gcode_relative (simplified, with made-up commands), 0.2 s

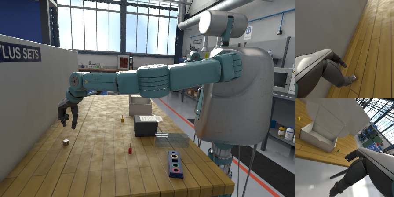R 322 -410 223, 0 0 -100, 100 0 0, 96, tips 15 -12 123, 21 106 124, 4 106 125. L 644 395 86, 0 -1 -100, -99 12 0, 22, tips 15 -21 124, 16 -73 126, 6 -43 74. Base. Camera 119 943 365, 31 -93 -21, -95 -32 5

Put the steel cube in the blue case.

T2 G91 G1 X4.4 Y14.4 Z-7.0 A0.0 B0.0 C0.0 S21.2
